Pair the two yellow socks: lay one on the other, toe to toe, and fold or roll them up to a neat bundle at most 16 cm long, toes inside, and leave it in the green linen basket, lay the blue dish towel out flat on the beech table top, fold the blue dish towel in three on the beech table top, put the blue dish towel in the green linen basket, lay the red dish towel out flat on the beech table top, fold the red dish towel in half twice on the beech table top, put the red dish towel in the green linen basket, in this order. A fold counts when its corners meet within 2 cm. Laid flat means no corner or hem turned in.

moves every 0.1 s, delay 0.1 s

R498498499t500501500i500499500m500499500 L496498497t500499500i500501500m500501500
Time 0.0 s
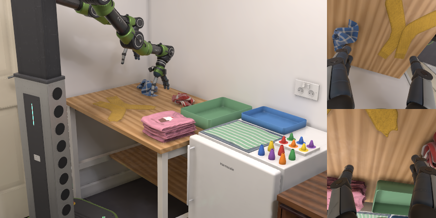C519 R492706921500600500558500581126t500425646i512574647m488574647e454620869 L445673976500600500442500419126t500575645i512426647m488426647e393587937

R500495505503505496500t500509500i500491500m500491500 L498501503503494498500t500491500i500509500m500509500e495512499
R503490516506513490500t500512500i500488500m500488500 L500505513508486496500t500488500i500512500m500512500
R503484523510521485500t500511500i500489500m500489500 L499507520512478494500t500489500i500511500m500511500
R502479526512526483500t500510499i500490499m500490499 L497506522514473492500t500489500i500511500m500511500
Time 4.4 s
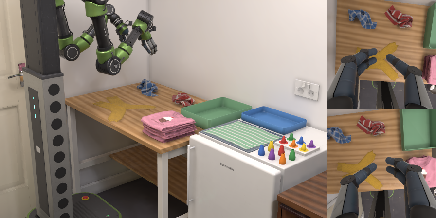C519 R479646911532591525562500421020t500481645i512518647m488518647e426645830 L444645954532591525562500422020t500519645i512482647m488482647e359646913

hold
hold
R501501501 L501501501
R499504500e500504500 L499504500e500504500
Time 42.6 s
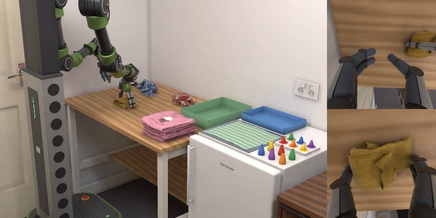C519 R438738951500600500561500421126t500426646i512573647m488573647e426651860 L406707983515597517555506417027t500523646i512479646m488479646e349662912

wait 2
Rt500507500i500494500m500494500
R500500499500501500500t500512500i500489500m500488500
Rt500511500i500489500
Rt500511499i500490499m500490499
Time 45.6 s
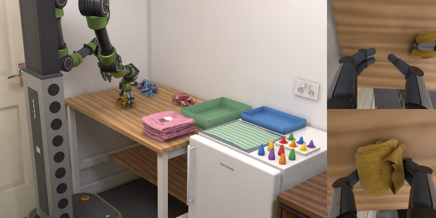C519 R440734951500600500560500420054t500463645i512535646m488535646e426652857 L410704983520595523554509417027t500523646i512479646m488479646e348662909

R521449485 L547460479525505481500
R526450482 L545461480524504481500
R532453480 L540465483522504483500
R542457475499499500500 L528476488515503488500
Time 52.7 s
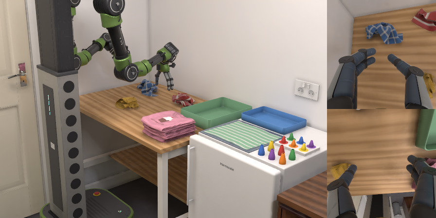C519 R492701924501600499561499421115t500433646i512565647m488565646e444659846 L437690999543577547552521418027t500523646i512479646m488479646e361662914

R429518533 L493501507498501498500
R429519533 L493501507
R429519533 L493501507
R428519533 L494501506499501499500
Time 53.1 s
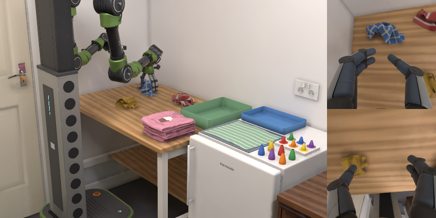C519 R469707935501600499561499421115t500433646i512565647m488565646e438660846 L435690999545577546552519417027t500523646i512479646m488479646e362662916

R428519533 L494501506499501499500
R432518531 L494501506499501499500
R451513522 L496500504499500499500
R472507512
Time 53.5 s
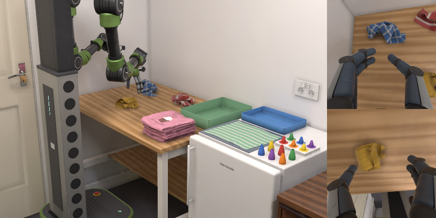C519 R446713946501600499562499421115t500433646i512565647m488565646e435660849 L433691999546577544551517416027t500523646i512479646m488479646e362662917

hold
hold
hold
R500499499
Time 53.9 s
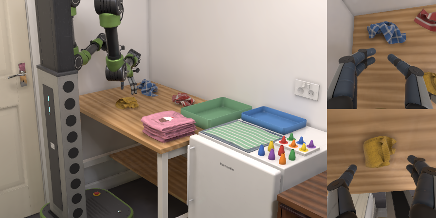C519 R442714948500600500561499421115t500433646i512565647m488565646e435660849 L433691999547577544552517416027t500523646i512479646m488479646e362662917

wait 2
R501499499 L500499498
hold
R501499498
hold
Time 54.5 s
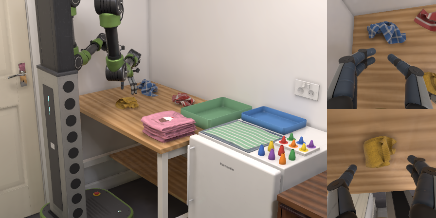C519 R442714948500600500561500421115t500433646i512565647m488565646e435660849 L433691999547577544552517416027t500523646i512479646m488479646e362662917

hold
hold
R499515501500499500500t500496500i500505500m500504500
R498528502500498501500t500495500i500506500m500506500
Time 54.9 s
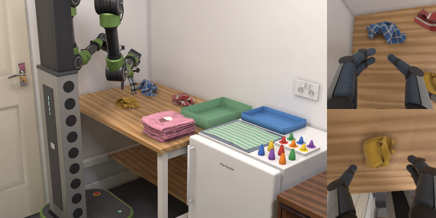C519 R442715948500600500562500421116t500433646i512566647m488566646e435660850 L433691999547577544552517416027t500523646i512479646m488479646e362662917

R498534502
R499531501t500498500
R500528499
R500526499
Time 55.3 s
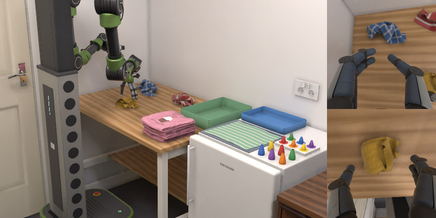C519 R442727949499600499563500422126t500428646i512571646m488571646e435659851 L433691999547577544552517416027t500523646i512479646m488479646e362662917

R500525499
R499525499
R499525499
R500523499
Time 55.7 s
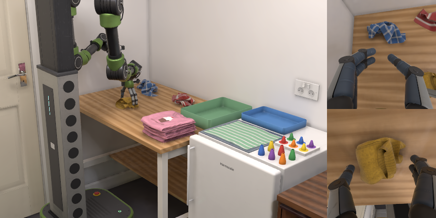C519 R442735949499600499563500422126t500428646i512571646m488571646e435659853 L433691999547577544552517416027t500523646i512479646m488479646e362662917

R500517499
hold
hold
hold
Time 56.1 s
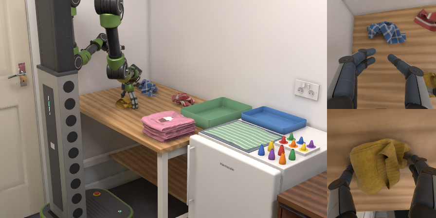C519 R442738949499600500563500422126t500428646i512571646m488571646e436659854 L433691999547577544552517416027t500523646i512479646m488479646e362662917

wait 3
R500499498501500499500t500508500i500491500m500491500
Rt500512500i500488500m500487500
Rt500511500i500488500m500488500
Rt500511500i500489500m500489500
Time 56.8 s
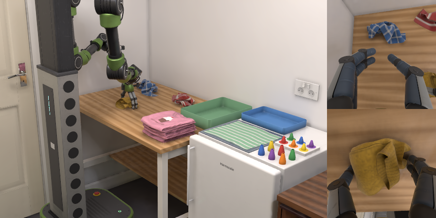C519 R442738949500600500563500422108t500437646i512562647m488562647e435659853 L433691999547577544552517416027t500523646i512479646m488479646e362662917

Rt500511500i500488500m500488500
Rt500511500i500488500m500488500
Rt500511500i500488500m500488500
Rt500511500i500488500m500488500
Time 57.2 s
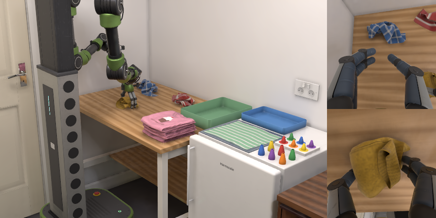C519 R442738949500600500563500422082t500449646i512549647m488549647e435659853 L433691999547577544552517416027t500523646i512479646m488479646e362662917

Rt500511500i500488500m500488500
Rt500511500i500488500m500488500
Rt500511500i500488500m500488500
Rt500512500i500488500m500488500
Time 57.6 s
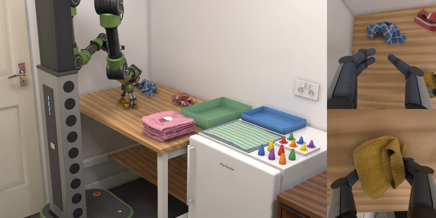C519 R442738949500600500563500422057t500461646i512535647m488535647e435659853 L433691999547577544552517416027t500523646i512479646m488479646e362662917

Rt500512500i500488500m500488500
Rt500508500i500495500m500495500
Rt500506500i500495500m500495500
Rt500507498i500495499m500495499
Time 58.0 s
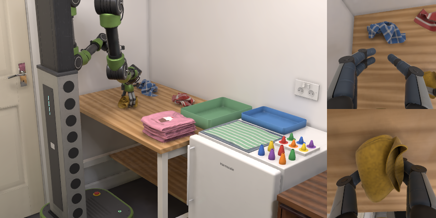C519 R442738949500600500563500422034t500473646i512525647m488525647e435659853 L433691999547577544552517416027t500523646i512479646m488479646e362662917

Rt500518494i500485496m500486496
Rt500526489i500479493m500480493
Rt500517493i500485495m500486495
Rt500507498i500493498m500493498
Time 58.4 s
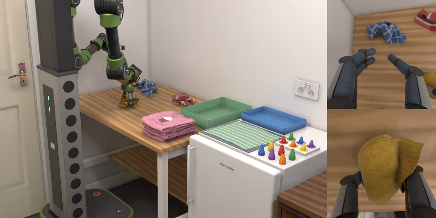C519 R442738949500600500563500422011t500486642i512515644m488515644e435659853 L433691999547577544552517416027t500523646i512479646m488479646e362662917

Rt500502501i500496500m500496500
Rt500500501i500498500m500498500
Rt500500501i500499501m500499501
Rt500500501
Rt500499500i500499500m500499500
Rt500500501i500499500m500499500
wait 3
Rt500501500
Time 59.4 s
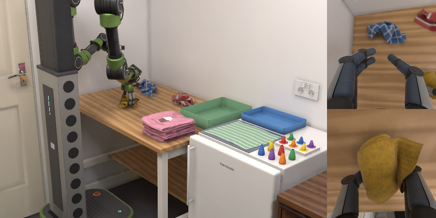C519 R442738948500600500563500422018t500482646i512517647m488517646e435659853 L433691999547577544552517416027t500523646i512479646m488479646e362662917

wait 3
R502486498m500499500
R504473497
R507463496500499500500t500501500i500499500
R507459496
R508458496
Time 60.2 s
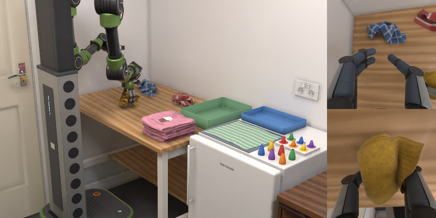C519 R443730948500600501563500423018t500481646i512517647m488517646e435660851 L433691999547577544552517416027t500523646i512479646m488479646e362662917

R507460496
R505471497
hold
hold
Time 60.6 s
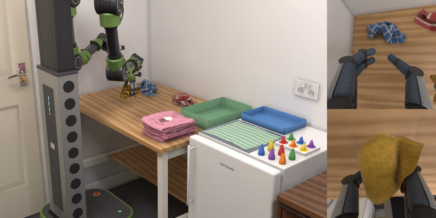C519 R445719947500600501564500423018t500481646i512517647m488517646e435660849 L433691999547577544552517416027t500523646i512479646m488479646e362662917

hold
hold
hold
hold
R520492491
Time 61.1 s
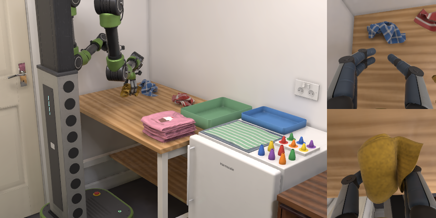C519 R446718947500600500564500423018t500481646i512517647m488517646e435660849 L433691999547577544552517416027t500523646i512479646m488479646e362662917

R539485483
R555479476500501500500
R560477473
R562477473
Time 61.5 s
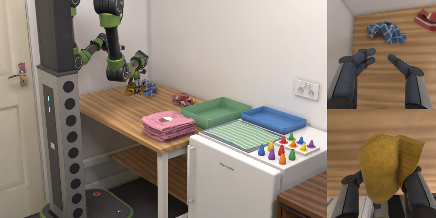C519 R457714942500600501563500423018t500481646i512517647m488517646e438660848 L433691999547577544552517416027t500523646i512479646m488479646e362662917

R563477473
R562476473
R563476473
R562479472
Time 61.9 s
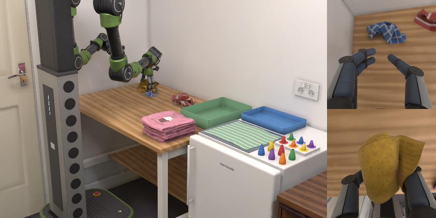C519 R478706934500600501563501422018t500481646i512517647m488517646e443659848 L433691999547577544552517416027t500523646i512479646m488479646e362662917

R563482471
R563486470
R563489468
R563494467499501500500
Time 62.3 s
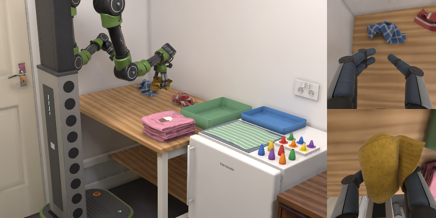C519 R498701925500600501563501422018t500481646i512517647m488517646e451658850 L433691999547577544552517416027t500523646i512479646m488479646e362662917

R563497466
R562500465
R562501465
R562501465
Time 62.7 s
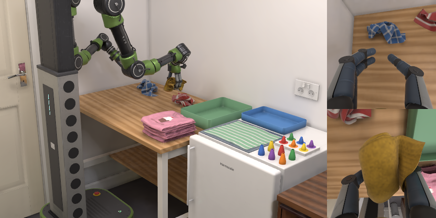C519 R519700914499600500562500422018t500481646i512517647m488517646e461654851 L433691999547577544552517416027t500523646i512479646m488479646e362662917

R562501465
R562501465
R562501465
R562501465
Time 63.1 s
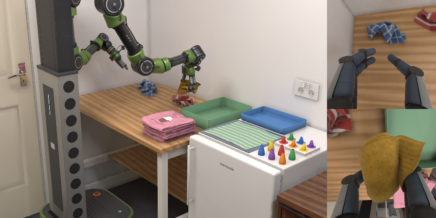C519 R539701903499600500562501422018t500481646i512517647m488517646e475648851 L433691999547577544552517416027t500523646i512479646m488479646e362662917

R559501467500501499500
R542500475
R523499486
hold
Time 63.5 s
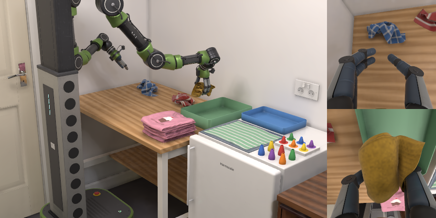C519 R556702894499600500562501421018t500481646i512517647m488517646e487641850 L433691999547577544552517416027t500523646i512479646m488479646e362662917

hold
hold
hold
hold
